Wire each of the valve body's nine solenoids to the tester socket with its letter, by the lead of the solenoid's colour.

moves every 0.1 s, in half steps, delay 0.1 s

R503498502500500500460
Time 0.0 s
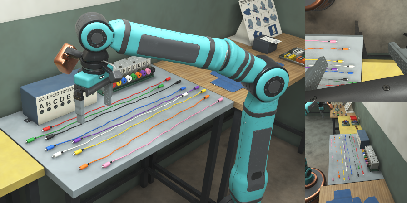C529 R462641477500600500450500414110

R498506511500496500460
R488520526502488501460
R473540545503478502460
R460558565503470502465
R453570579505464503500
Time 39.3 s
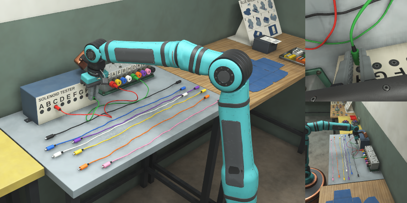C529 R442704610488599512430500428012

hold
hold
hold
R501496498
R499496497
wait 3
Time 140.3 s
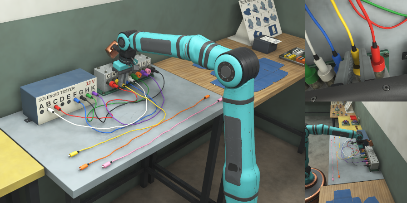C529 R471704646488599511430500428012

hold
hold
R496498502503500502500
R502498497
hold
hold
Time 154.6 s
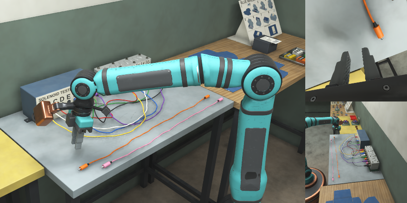C529 R442703518485599491556501417022

R539532454498464499500
R527520470498476499500
hold
hold
hold
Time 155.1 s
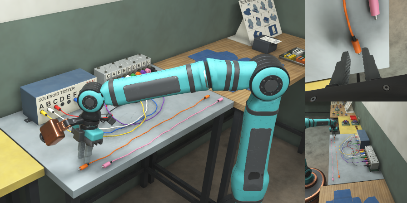C529 R447709510488598488572500430022

hold
R502512501500494500500
R503526499500488500500
R503536499
R503536499
R502528501
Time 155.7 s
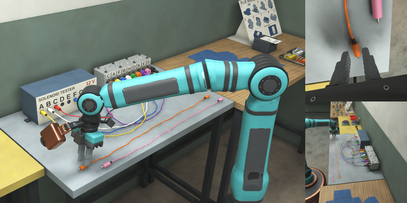C529 R447713510489598487575500434022

R502520501
hold
hold
hold
R503498499500500500478
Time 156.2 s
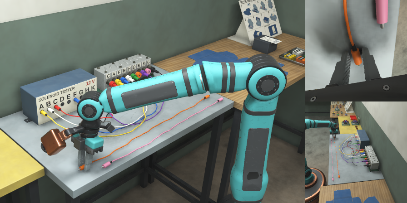C529 R447717510489598487575500434022

hold
hold
hold
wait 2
R497476508500508500500
R491456518500518500500
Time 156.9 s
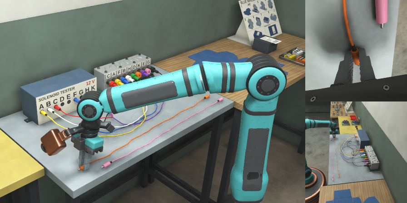C529 R447717510489599487575500434012

R479440536499532502500
R468440553499542502500
R458448566502548501500
R454454571502550501500
R454458575502550501500
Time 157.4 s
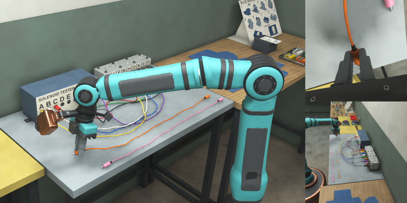C529 R441706519486598490556500417012

R455462578500550500500
R460466581500550500500
R461470582500550500500
R465474587502550501500
R470476590502550501500
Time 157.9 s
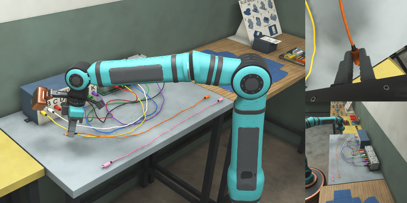C529 R431699537483598496518499402012

R475482594502550501500
R480484594502550501500
R484490595503550499500
R488492597501550498500
R490496596500548500500
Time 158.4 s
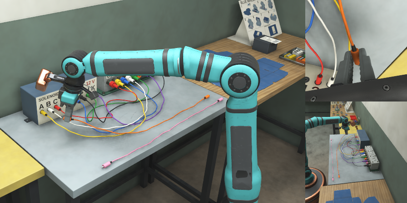C529 R426696555483598502485500401012

R492498597500548500500
R490502596502550501500
R489506595502550501500
R485514593503550499500
R484522587501548498500
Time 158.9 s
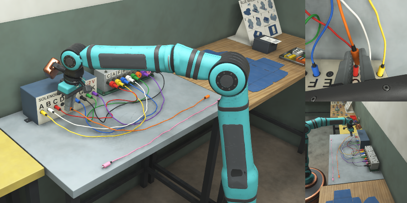C529 R423697575485598508450499413012

R481534571501542498500
R479538551500532500500
R485528526502518501500
hold
R501502503
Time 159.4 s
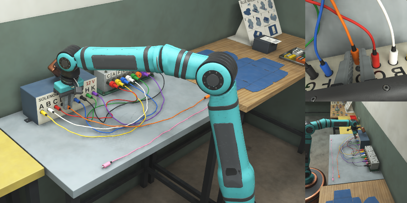C529 R419704588488599512431500428012

hold
hold
R497500505
R493500507
R488500511
R487498513
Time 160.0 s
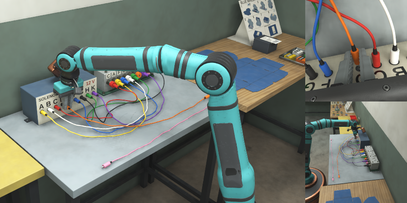C529 R418704588487598512430500428012

R486496515
R486498515
R486498515
R485498516
hold
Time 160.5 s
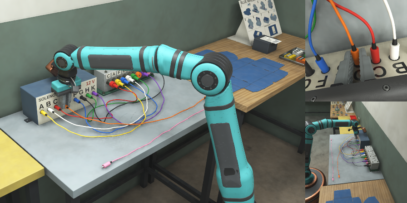C529 R416704590489599511430500428012

hold
hold
R497498505
R503498499504500505500
hold
R503498499
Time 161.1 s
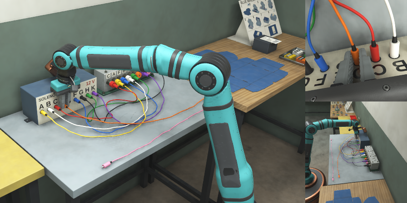C529 R416704591489599511430500428012

R503498499
hold
hold
R502498501500500500510
hold
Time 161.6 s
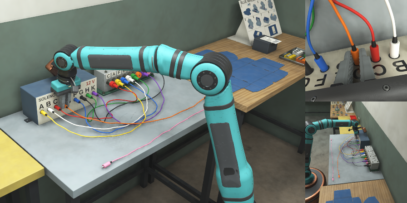C529 R416704591488599512430500428012

hold
hold
R509486497502502501500
R516466494502506501500
R540450500500514500500
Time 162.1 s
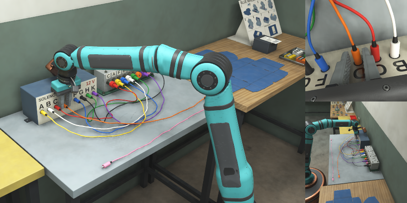C529 R416704591488599512430500429022

R573448512499522502500
R605458530499528502500
R624472540500532500500
R630484546500534500500
R631494549501534498500
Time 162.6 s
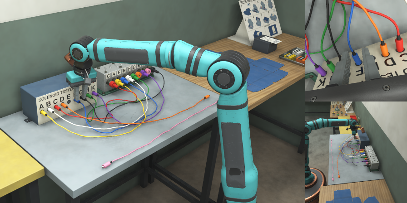C529 R434695595489598514418499442022

R629498550501534498500
R631498551501534498500
R631498551500534500500
R632498550500534500500
R632498550501534498500
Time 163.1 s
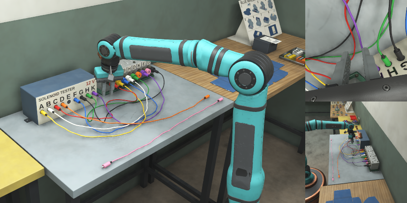C529 R464695607493598516406499466022

R629498550501534498500
R629498550501534498500
R629498550501532498500
R632498550501534498500
R632498550501534498500
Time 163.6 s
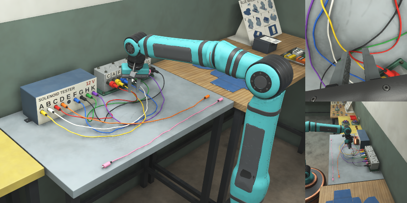C529 R488695617497599517401499488022

R632498550501534498500
R629498550501534498500
R629498550499534497500
R629498550499534497500
R631500551501534498500
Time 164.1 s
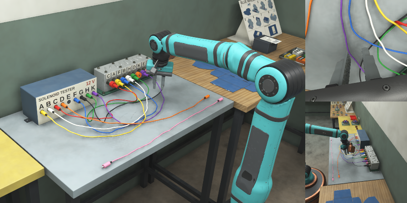C529 R515695628502599517401500513022

R631506551501534498500
R631512549501534498500
R628518549501532498500
R627524546501532498500
R627532546501534498500
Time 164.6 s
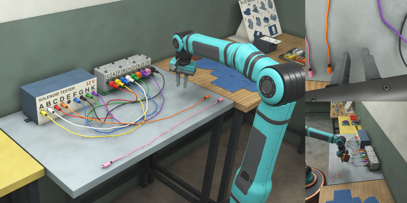C529 R545698640506599516408500539022

R625540545501534498500
R621544545501534498500
R607542541501530498500
R588538533501524498500
R560526522501516498500
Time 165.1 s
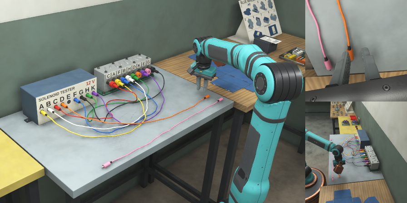C529 R566707648509599514418500558022

R534512510
hold
hold
hold
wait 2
R499498497
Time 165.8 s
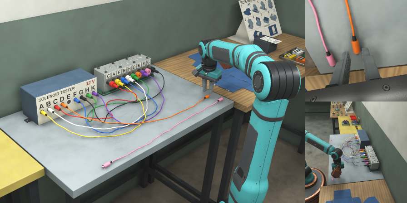C529 R572709651511598514421500562022

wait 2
R498510496500506500500
R498524496500512500500
R499536497
R499536497
R499528497
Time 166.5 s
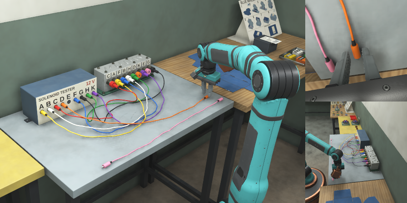C529 R572714650512598513425500566022

R499518497
hold
R501504498
hold
R501498498500500500478
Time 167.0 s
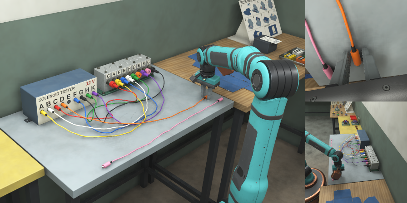C529 R572717650512598513425500566022

hold
hold
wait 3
R496478500500494500500
R487458506500484500500
R469442515500472500500
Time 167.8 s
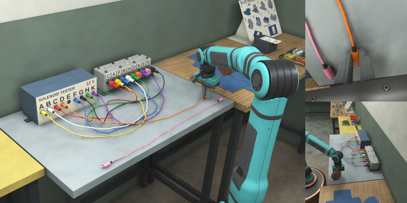C529 R572717651512598513424500565012

R452442526502462501500
R438448534500456500500
R432452539502452501500
R427456539501452503500
R426462538501452503500
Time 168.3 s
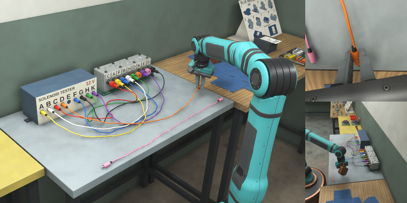C529 R560705657508598516408501540012

R422466533499454502500
R418468528500454500500
R414474523502454501500
R413478517502452501500
R412482510502452501500
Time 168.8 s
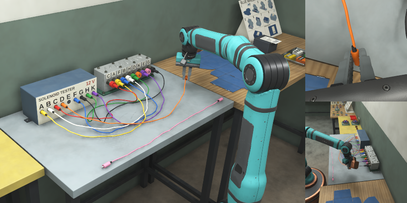C529 R545699663502599517400501510012

R410486506499454502500
R407488500499454502500
R408492498499454502500
R409496494502452501500
R409498494501454503500
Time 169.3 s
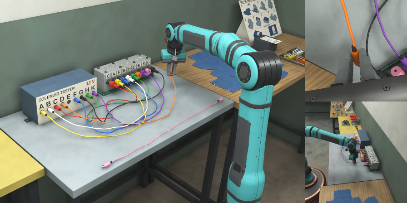C529 R526697665496599516403500475012

R409502494501454503500
R408508495499454502500
R412516500500452500500
R416522505500454500500
R436532511502462501500
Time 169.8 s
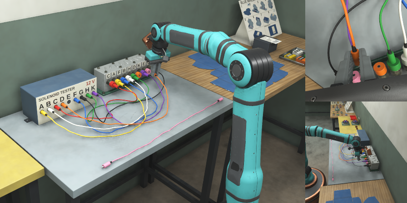C529 R506698664491599514417500444012

R455536514501472503500
R476526511501484503500
hold
hold
hold
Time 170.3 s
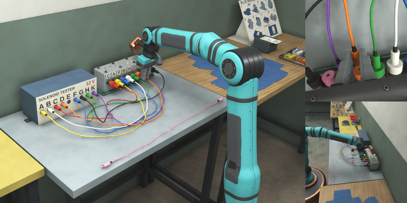C529 R497704667487598512430500429012

R498498503
R493498507
R489498510
R488498511
R487498513
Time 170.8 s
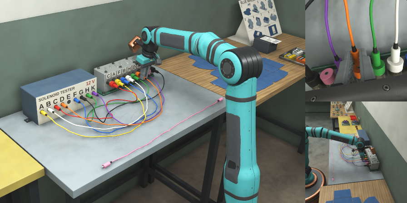C529 R495705668487598512430500429012

R485498512
R485498512
R485498512
R490498508
hold
